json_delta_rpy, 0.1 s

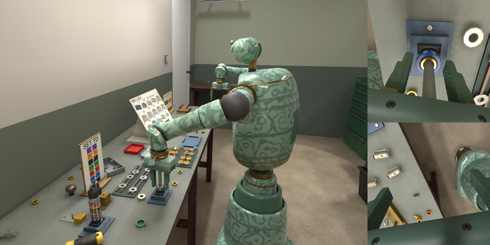R 399 -398 198, 1 0 -100, -100 -10 -1, 110. L 281 575 54, 0 0 -100, 100 7 0, 44. Base. Camera -173 1237 558, 45 -84 -30, -88 -47 0

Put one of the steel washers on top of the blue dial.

{"left": {"position": {"x": 0.0, "y": 0.0, "z": 12.0}, "rotation": {"roll": 0.0, "pitch": 0.0, "yaw": 0.5}}}
